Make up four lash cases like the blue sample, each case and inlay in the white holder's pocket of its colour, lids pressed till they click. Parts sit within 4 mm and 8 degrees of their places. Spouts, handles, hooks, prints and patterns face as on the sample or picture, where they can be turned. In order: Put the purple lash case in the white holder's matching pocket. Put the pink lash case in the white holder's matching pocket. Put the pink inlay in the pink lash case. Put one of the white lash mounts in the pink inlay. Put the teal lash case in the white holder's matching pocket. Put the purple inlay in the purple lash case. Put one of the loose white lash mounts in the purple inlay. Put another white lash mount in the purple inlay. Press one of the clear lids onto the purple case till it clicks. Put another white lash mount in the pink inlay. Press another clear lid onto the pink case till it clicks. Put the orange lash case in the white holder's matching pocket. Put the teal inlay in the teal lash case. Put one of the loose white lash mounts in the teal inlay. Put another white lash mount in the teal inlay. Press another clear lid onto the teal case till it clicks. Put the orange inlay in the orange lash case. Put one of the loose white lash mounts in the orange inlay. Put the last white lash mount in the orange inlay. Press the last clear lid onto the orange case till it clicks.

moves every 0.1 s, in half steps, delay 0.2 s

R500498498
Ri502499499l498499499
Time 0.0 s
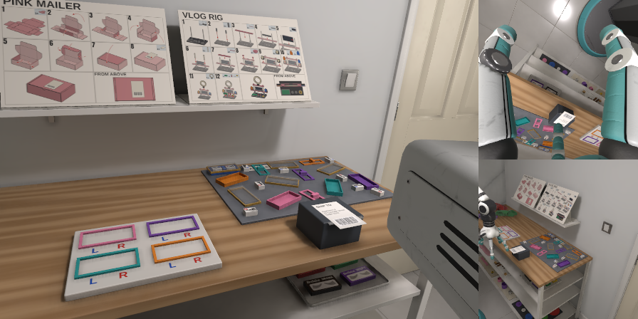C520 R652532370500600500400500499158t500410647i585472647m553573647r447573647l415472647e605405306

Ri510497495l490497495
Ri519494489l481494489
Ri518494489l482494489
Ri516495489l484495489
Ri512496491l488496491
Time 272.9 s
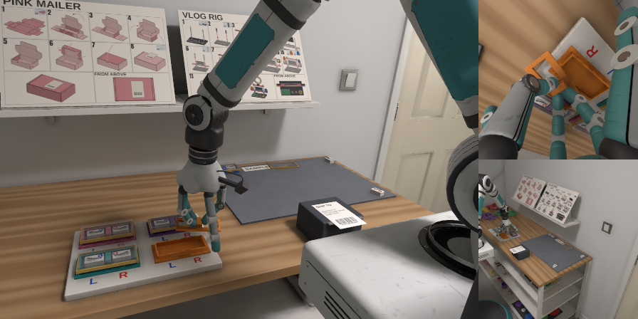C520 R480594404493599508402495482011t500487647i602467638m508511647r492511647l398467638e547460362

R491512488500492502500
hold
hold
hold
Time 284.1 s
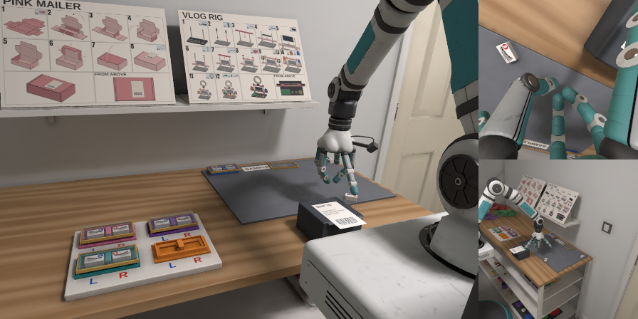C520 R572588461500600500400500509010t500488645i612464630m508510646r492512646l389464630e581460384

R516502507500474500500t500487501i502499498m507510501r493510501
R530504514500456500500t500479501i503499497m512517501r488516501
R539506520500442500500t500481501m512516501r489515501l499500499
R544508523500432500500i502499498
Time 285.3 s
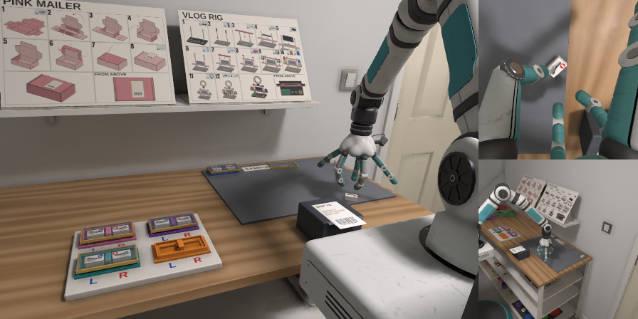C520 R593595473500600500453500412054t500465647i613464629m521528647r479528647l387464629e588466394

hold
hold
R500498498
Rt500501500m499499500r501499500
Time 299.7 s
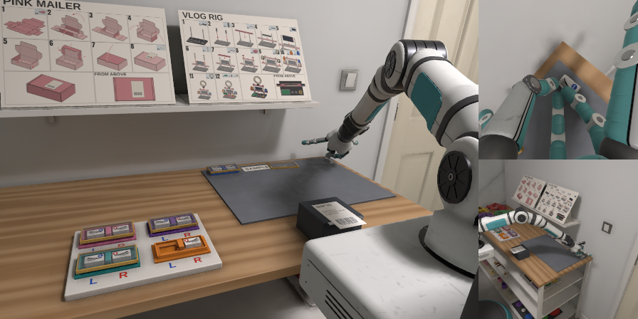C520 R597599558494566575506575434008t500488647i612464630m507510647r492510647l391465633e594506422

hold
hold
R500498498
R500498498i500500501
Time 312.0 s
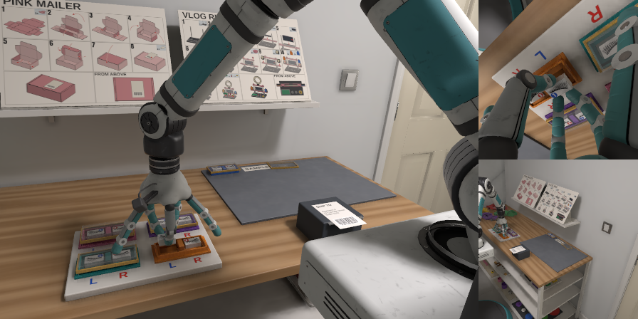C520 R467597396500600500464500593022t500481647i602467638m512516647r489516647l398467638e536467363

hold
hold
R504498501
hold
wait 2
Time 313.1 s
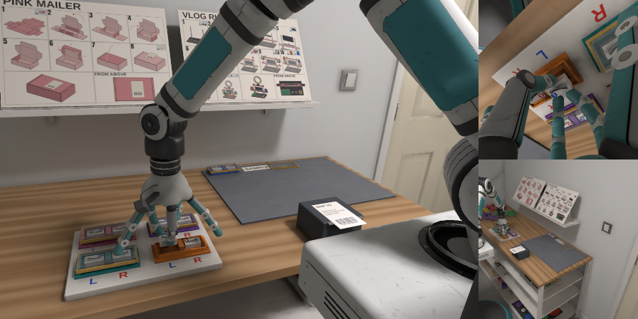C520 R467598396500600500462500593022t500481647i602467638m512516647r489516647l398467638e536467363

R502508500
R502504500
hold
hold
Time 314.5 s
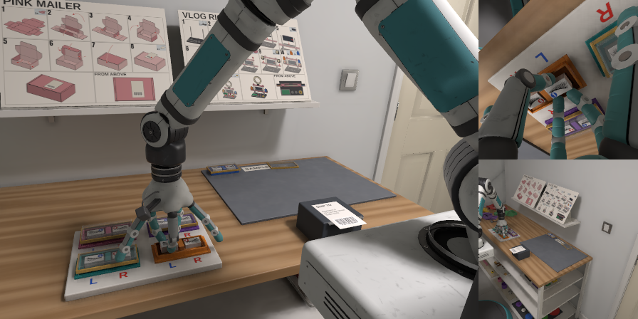C520 R468601396500600500462500593026t500479648i602467638m513517647r488517647l398467638e534468364

Rt500500499i508497493r500501499l492497494
Ri508497493r500500499l492498494
Ri506498495l495499496
Rl497499497
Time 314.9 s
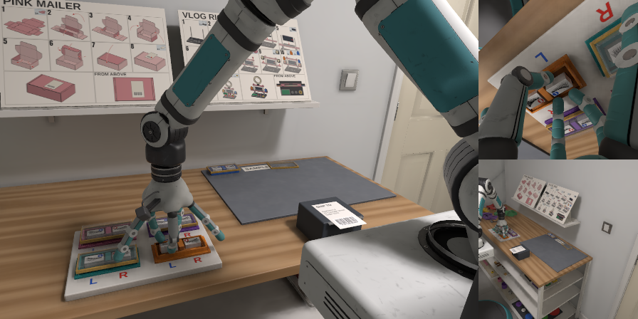C520 R468601396500600500462500593032t500476647i606466634m514519647r486519647l393465634e534468364

hold
hold
R500498500500502502500t500497500m501502500r499502500l499500499
R498498502500504502500
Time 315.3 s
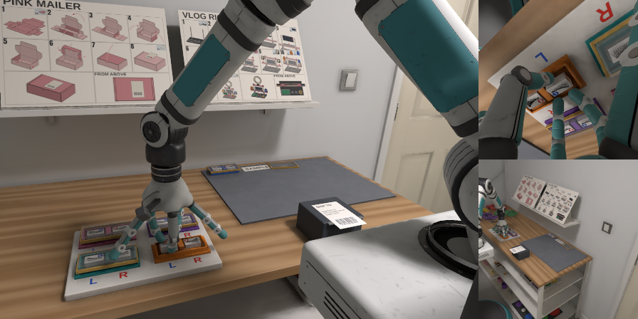C520 R468601396500600500462500593031t500477646i612463629m514519647r486519646l388464630e534468364

hold
hold
hold
R500498502
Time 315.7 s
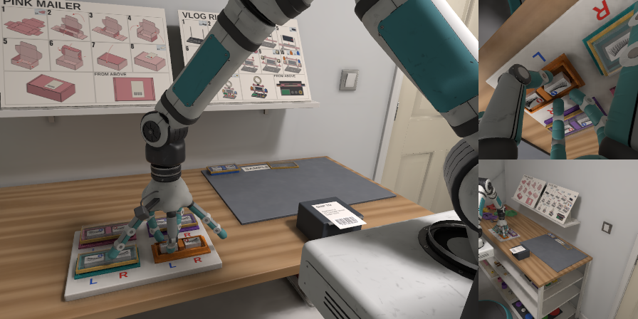C520 R467602397500600500464500593036t500474647i612463629m515521647r485521646l388464629e534468364

R499498504
R499498506
R499498506
R499498506
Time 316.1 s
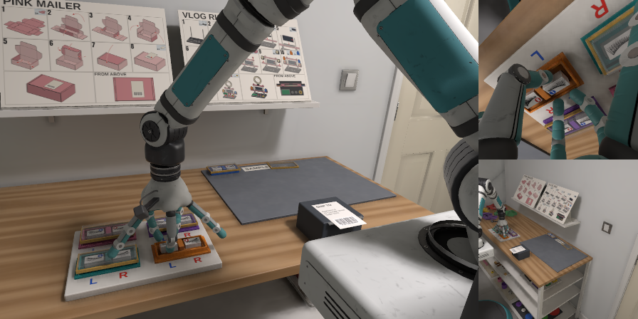C520 R467602397500600500464500593036t500474647i612463629m515521647r485521646l387464629e534469364

R501498506
hold
R502498500
R503498495
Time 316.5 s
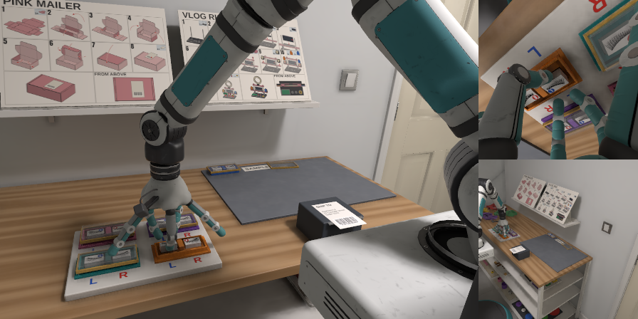C520 R466602399500600500464500593036t500474647i612463629m515521647r485521646l387464629e533469365

R505498493
R505498493
hold
hold
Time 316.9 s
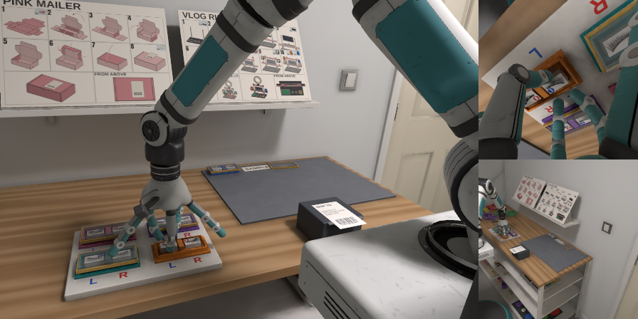C520 R467602398500600500464500593036t500474647i612463629m515521647r485521646l387464629e534469365

hold
R502480500t500503500m498497500r502497500
R501462504t500505500m497496500r502496500
R492456528t500505500m497495500r502496500
R484462559500504500500t500505500m496495500r503496500
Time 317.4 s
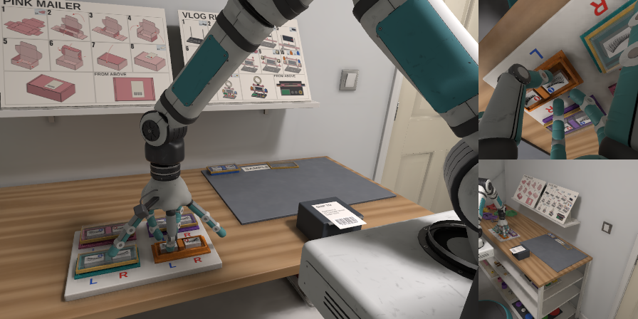C520 R467600398500600500464500593035t500474647i612463629m515521647r485521646l387464629e534468364

R497476589504520501500t500505500r503496500
R521492608509536504500t500502499m498498499r501498499
R549498612512552508500t500504498i496501503m497497498r502497498l504501504
R568498606515562511500t500501500i501500500m499499500r500499500l500499500
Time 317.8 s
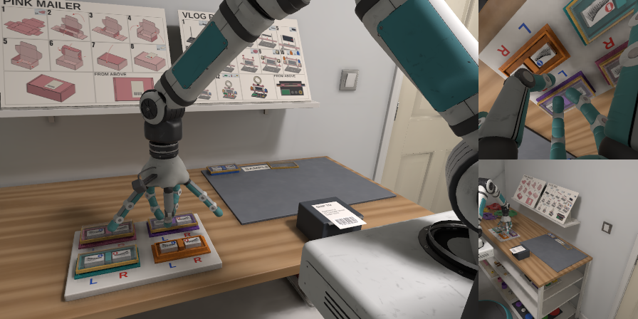C520 R465593410499600501469499595023t500481647i612463629m511515647r488516647l387464629e536469368

R575496600515566513500t500503500i499501501m498497499r501498500l502501502
R577496600516568515500i497501503m499498499r501499500l502501502
R579498600514568517500t500499501i501499499m501501501r500500501l499500499
R579498600512568520500i502499498m501502501l498499498
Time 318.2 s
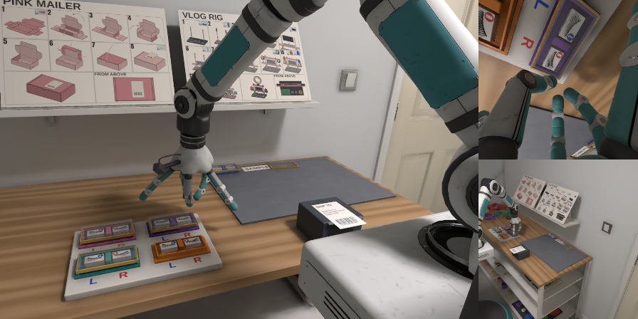C520 R477593433495599511512489599017t500484646i611464630m509513646r489514646l389464631e542468375

R577498600513566522500r500500501
R577500600513566522500l498499498
R579498600511566524500
R579498600510564528500
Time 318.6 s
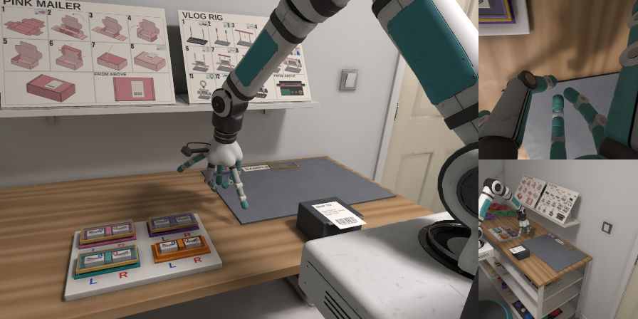C520 R493593456490596524560487579018t500483647i612464630m509514647r490514647l389464631e550467381

R577498600509562531500
R577498600507562531500
R577498600507562533500
R579498600508560535500
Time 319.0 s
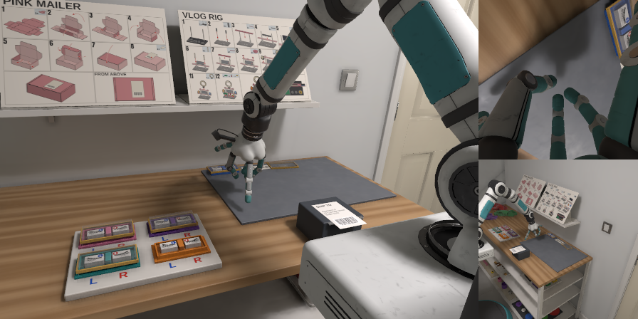C520 R509593478485592536591499541018t500483647i612463629m510514647r490513647l388463630e557468388

R578500598506560538500
R576498598505558540500
R574498597505554540500
R573498593505552540500
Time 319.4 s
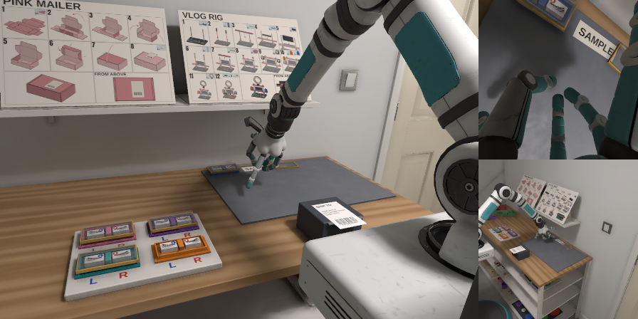C520 R525593500481586548597523496018t500483647i612463629m510514647r490513647l388463630e564473397

R568500586502548538500
R564500580502544538500
R563498583503544540500
R567498590501546545500
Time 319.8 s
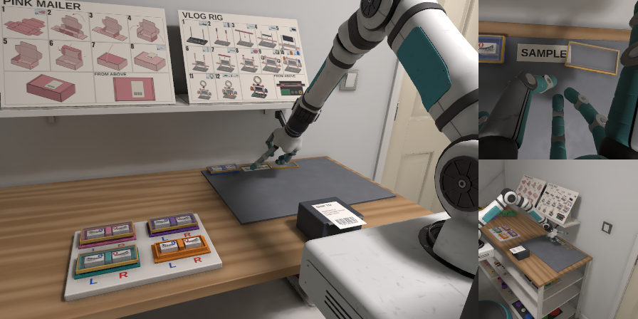C520 R541593520477579557578550462018t500483647i612463629m510514647r490513647l388463630e571480406

R554498587502546547500
R518500564501538541500
R483506534500528531500
R467520507
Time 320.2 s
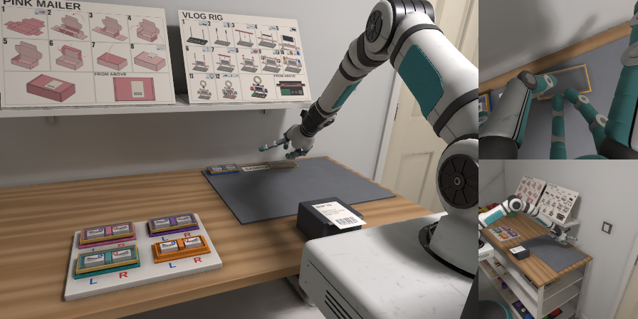C520 R554593539474571566542570442018t500483647i612463629m510514647r490513647l388463630e578490414

R472528494501504504500
R488516492
hold
hold
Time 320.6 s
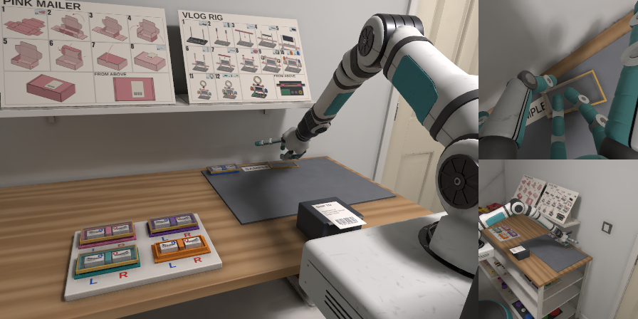C520 R549597543473567569524574437018t500483647i612463629m510514647r490513647l388463629e576496417

hold
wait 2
R497498497
hold
hold
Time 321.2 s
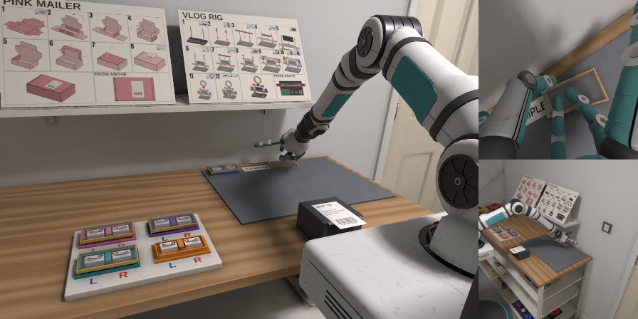C520 R549598543473567569524574438018t500483647i612463629m510514647r490513647l388463629e576496417

hold
R499508496504500501500
R499518494507500503500
R501522496
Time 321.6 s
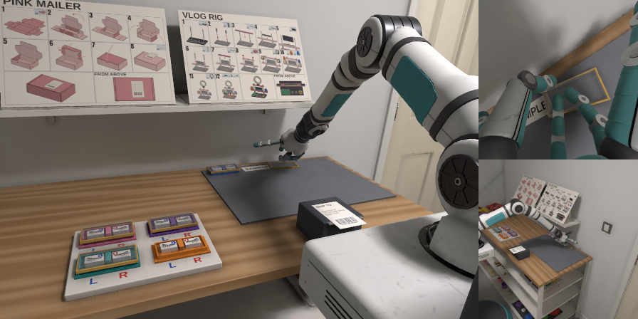C520 R549598543473567569524574438018t500483647i612463629m510514647r490513647l388463629e576496417

R502514498
R502508498
R503504495
R515504483496500499500r500501500
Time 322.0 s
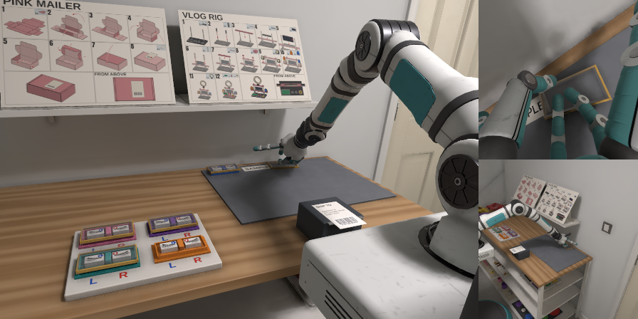C520 R548602543473565571523576440018t500483647i612463629m510514647r490513647l388463630e576498418

R532504469491500496500m501502501r500502500
R546502455487500495500m501503501
R552500448482500494500r500504500
R554500445482500494500m501504501r500504501
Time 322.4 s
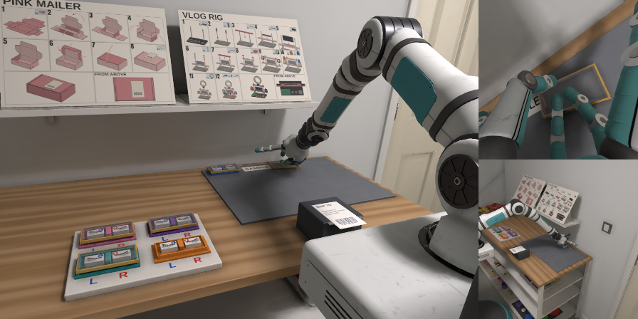C520 R551602540473567569524574438016t500483647i612463629m509512646r490511646l388463629e577496417

R554500445482500494500r500504501
R554502445482500494500
R552502446482500494500m501504502r500504502
R554502447482500494500
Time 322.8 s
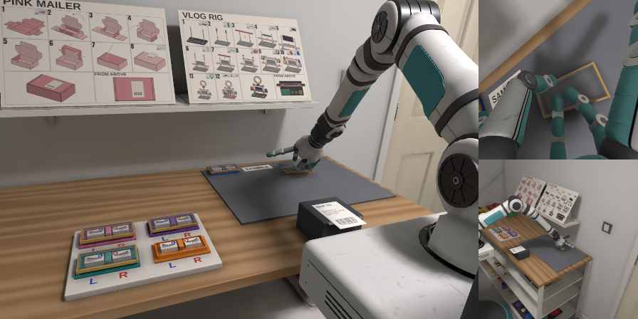C520 R562602529476576560527565429017t500483647i612463629m510513646r490513646l388463629e581488413

R554502445482500492500
R554502445482500492500
R550502448482500494500m502504502
R547502453485500495500
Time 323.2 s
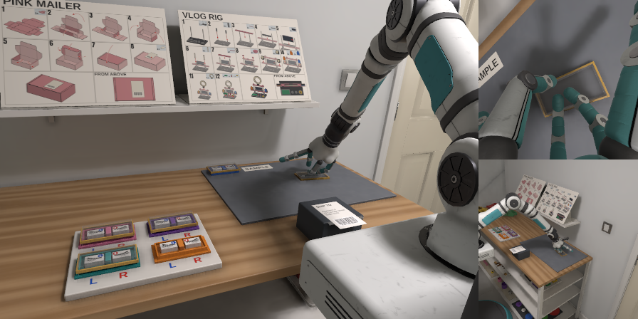C520 R573603517480584550530554422017t500483647i612463629m510513646r490513646l388463630e585482409

R540500459487500495500m502505502r499505502
R523488475491500496500
R510474488
R508468482m500501501r500500501
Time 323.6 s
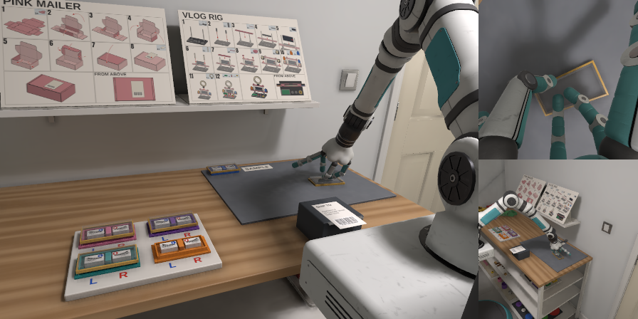C520 R583603507484590541532544416017t500483647i612463629m510513646r490513646l388463630e589478406

R511472467m499498499r500497499
R509482474m499497499
R504492489m499497499
hold
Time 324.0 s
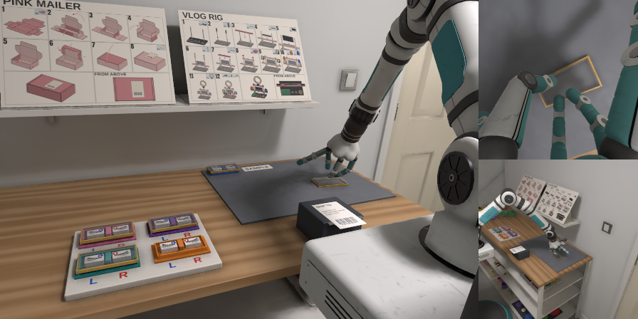C520 R585598503485591539533542415022t500483647i612463629m511517648r490516648l388463629e590473401

hold
R500498502491502498500t500499500m501501500r499501500
R498498502483504496500t500495500m503504500r497504500
R497498505472508494500t500492500m505507500r495506500
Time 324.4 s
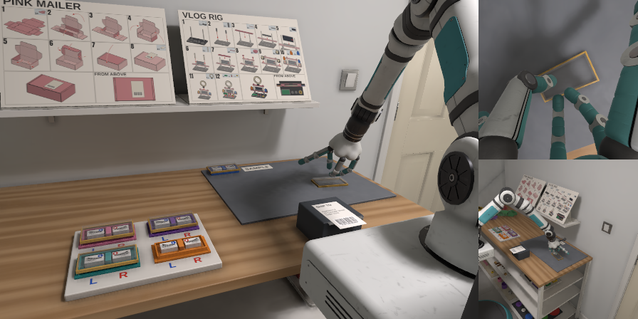C520 R586597502485591539533542415019t500483647i612463629m510514647r490514647l388463629e590472401

R497498507465510489500t500490500m506509500r494508500
R500500508463510488500t500489500m507509500r493509500
R499504506464510487500t500489500m507510500r493510500
R499510504473508489500t500489500m507510500r493510500
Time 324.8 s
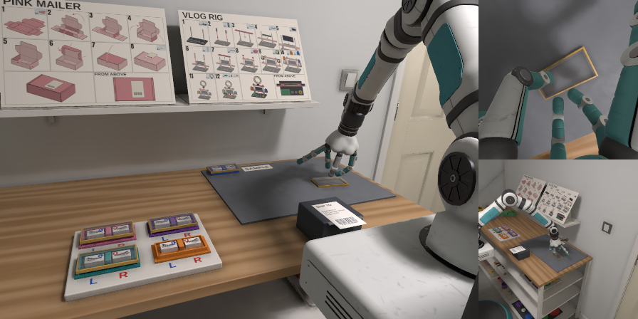C520 R585597502491597522530524407033t500475647i612463629m514520647r486519647l388463629e588477405

R500514502482506492500t500489500m507510500r493510500
R500508500491504496500t500489500m507510500r493510500
R500502498t500489500m507509500r493509500
hold
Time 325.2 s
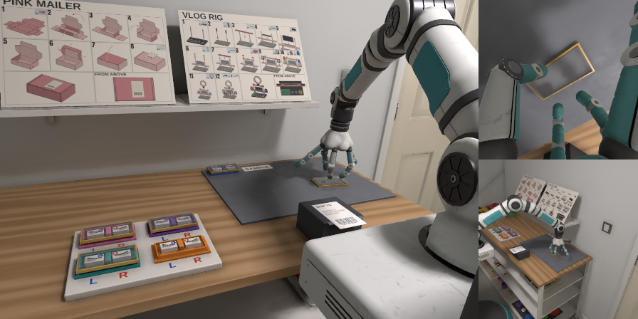C520 R586599503500600501525502403061t500461647i612463629m522531647r478531647l388463629e586487413

hold
R500512500
R498524500r500501500
R500526500
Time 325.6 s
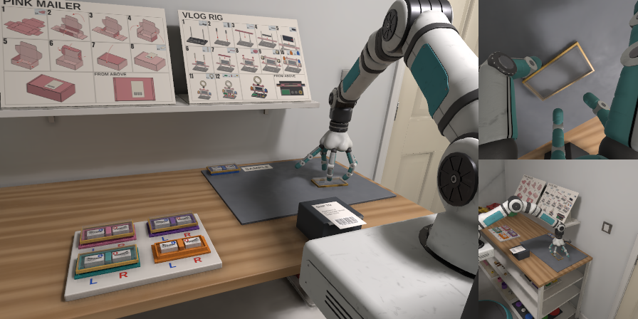C520 R586600503500600500524500403082t500450647i612463629m529540647r471539647l388463629e585488413

R500520500500500500500
R502512498
R499506496
R500502498
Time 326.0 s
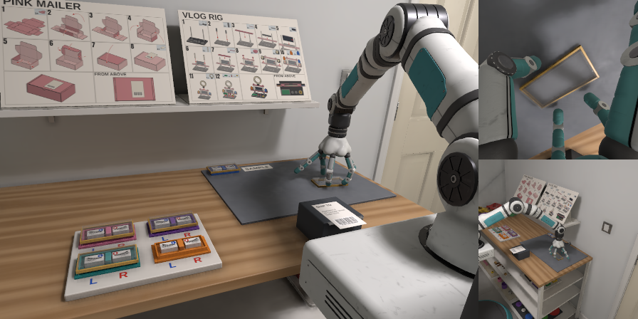C520 R585605504500600500524500403083t500450647i612463629m529540647r471540647l388463629e585491415

R500500498
hold
hold
Rt500504500m498497500r502497500
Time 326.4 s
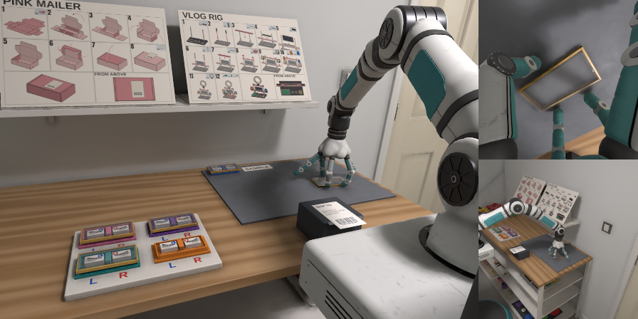C520 R585606503500600500524500403083t500450647i612463629m529540647r471540647l388463629e585491416

Rt500508500m496494500r504494500
Rt500511500m494492500r506492500
Rt500511500m493491500r507491500
Rt500511500m493491500r507491500
Rt500511500m493490500r507490500
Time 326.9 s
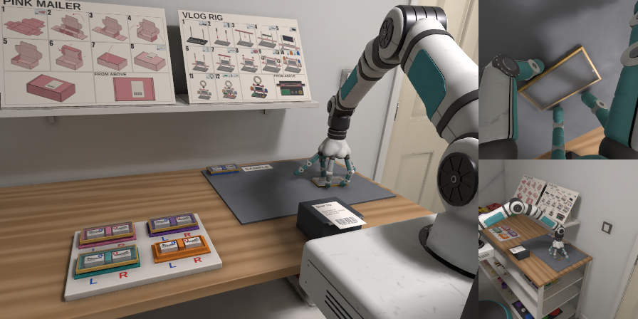C520 R585606503500600500524500403070t500458647i612463629m526535647r475535647l388463629e585491415

Rt500501500m497495500r502497500
Rt500504498i499500501m499498499r501498499
Rt500505497i496502504m499498498r501498498l503501502
Ri494502505l504502504
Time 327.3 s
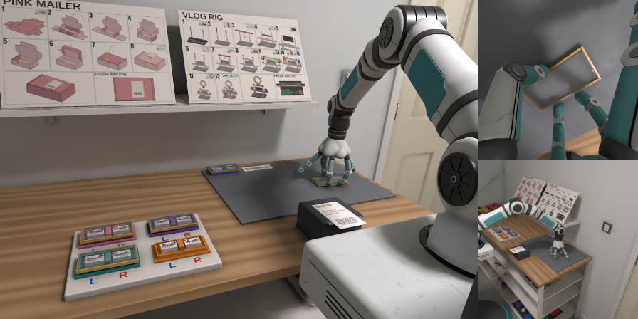C520 R585606503500600500524500403054t500465648i612463629m520528648r480529648l388463629e585491415

Ri494502505l504502504
Ri494502505r501497499
hold
R502488498i496501503r501496499l501500501
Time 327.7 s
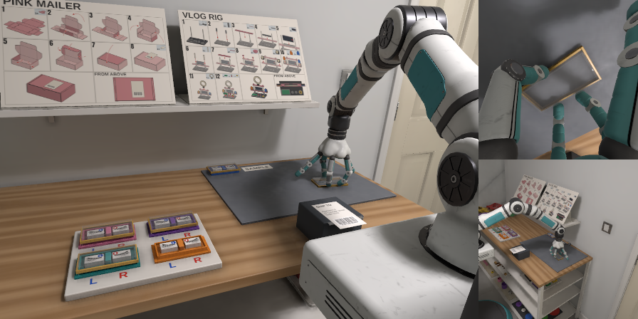C520 R585606503500600500524500403055t500466647i607465634m520529647r480529647l392465634e585491415

R502472498
R494454491500494500500
R479440478500482500500
R454444457500464500500
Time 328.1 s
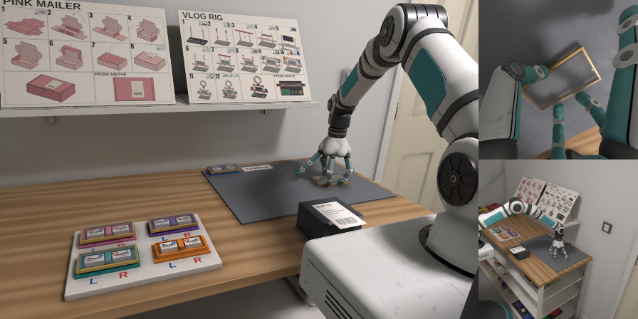C520 R585604503500600500524500403055t500465647i603467637m520529647r479529647l393465634e585490415

R430464433500442500500
R415482420500428500500
R412492415500426500500
R412498415498426500500m500496499
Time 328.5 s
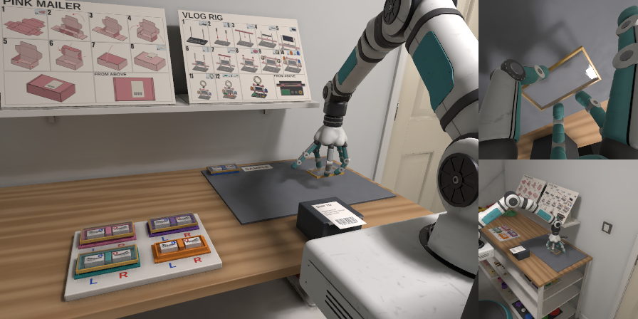C520 R576594495500600500549500413055t500465647i602467638m520529647r479529647l393465635e581479407

R412498415498426500500
R412498417498426500500
R412498415498426502500
R414498414500424502500
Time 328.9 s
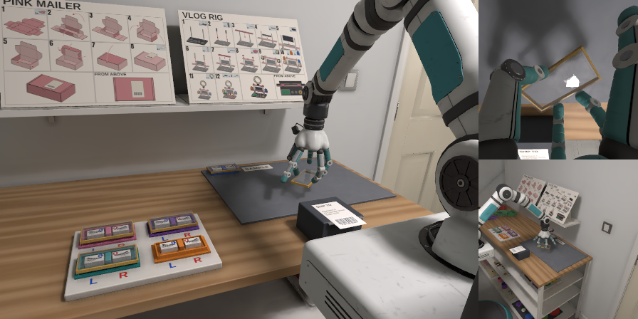C520 R557593477501600500588500452055t500465647i602467638m521529647r479529647l393465635e573470396

R414498414500424500500
R412498417498426500500
R412498417498426500500
R414498416498426502500
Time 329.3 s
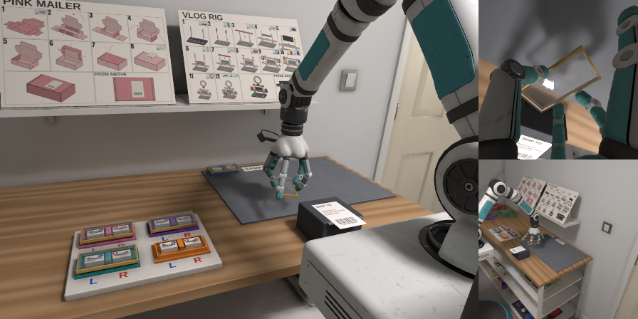C520 R538593459501600501600499507055t500465647i602467638m521529647r479529647l393465635e566464387

R414498416498426502500
R414498416498426502500
R414498414500426500500
R412498417500426500500
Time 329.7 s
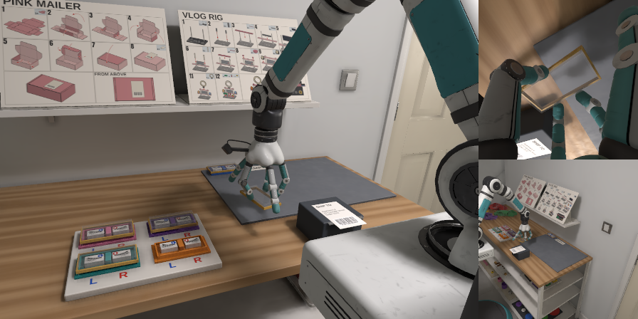C520 R518593441500600500581500558055t500465647i602467638m521529647r479529647l393465635e559461378

R412498417498426500500
R414498416498426502500
R414498416498426502500
R417498418498426500500
